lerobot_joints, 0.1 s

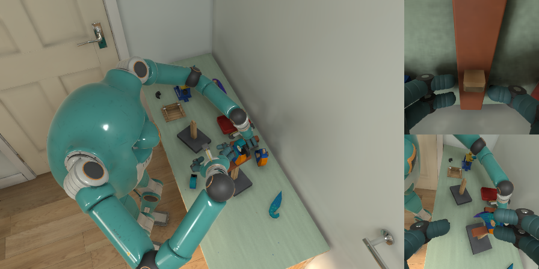R joints 69 53 -16 107 120 -88 33, 397 -74 397, -21 79 -58, 84 45 30, 49, tips 0 -34 131, 12 33 132, -12 33 132. L joints 50 47 -43 93 -144 83 160, 551 283 9, 34 18 -92, -42 91 2, 36, tips 0 27 130, 12 -26 130, -12 -26 130. Torso joints 458. Base. Camera 465 -626 1249, -10 59 -80, 99 16 -1
{"right_j1.pos": 68.8, "right_j2.pos": 53.0, "right_j3.pos": -16.2, "right_j4.pos": 107.3, "right_j5.pos": 120.0, "right_j6.pos": -87.9, "right_j7.pos": 33.5, "right_grip.pos": 39, "right_thumb_x.pos": 0.0, "right_thumb_y.pos": -33.7, "right_thumb_z.pos": 130.8, "right_index_x.pos": 11.5, "right_index_y.pos": 32.5, "right_index_z.pos": 131.7, "right_middle_x.pos": -11.5, "right_middle_y.pos": 32.6, "right_middle_z.pos": 131.7, "left_j1.pos": 49.7, "left_j2.pos": 47.5, "left_j3.pos": -42.6, "left_j4.pos": 93.3, "left_j5.pos": -144.2, "left_j6.pos": 82.8, "left_j7.pos": 160.0, "left_grip.pos": 28, "left_thumb_x.pos": 0.0, "left_thumb_y.pos": 27.0, "left_thumb_z.pos": 129.7, "left_index_x.pos": 11.5, "left_index_y.pos": -25.7, "left_index_z.pos": 130.5, "left_middle_x.pos": -11.5, "left_middle_y.pos": -25.5, "left_middle_z.pos": 130.4, "t1.pos": 458.3, "forward.pos": 0.0, "left.pos": 0.0, "turn_left.pos": 0.0}

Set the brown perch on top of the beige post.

{"right_j1.pos": 68.8, "right_j2.pos": 53.0, "right_j3.pos": -16.2, "right_j4.pos": 107.3, "right_j5.pos": 120.0, "right_j6.pos": -87.9, "right_j7.pos": 33.4, "right_grip.pos": 40, "right_thumb_x.pos": 0.0, "right_thumb_y.pos": -34.0, "right_thumb_z.pos": 131.4, "right_index_x.pos": 11.5, "right_index_y.pos": 33.3, "right_index_z.pos": 131.8, "right_middle_x.pos": -11.5, "right_middle_y.pos": 33.3, "right_middle_z.pos": 131.8, "left_j1.pos": 49.6, "left_j2.pos": 47.3, "left_j3.pos": -42.7, "left_j4.pos": 92.9, "left_j5.pos": -144.5, "left_j6.pos": 82.5, "left_j7.pos": 160.0, "left_grip.pos": 22, "left_thumb_x.pos": 0.0, "left_thumb_y.pos": 24.4, "left_thumb_z.pos": 129.6, "left_index_x.pos": 11.5, "left_index_y.pos": -20.7, "left_index_z.pos": 130.5, "left_middle_x.pos": -11.5, "left_middle_y.pos": -20.5, "left_middle_z.pos": 130.4, "t1.pos": 458.4, "forward.pos": -0.1, "left.pos": -0.1, "turn_left.pos": 0.0}
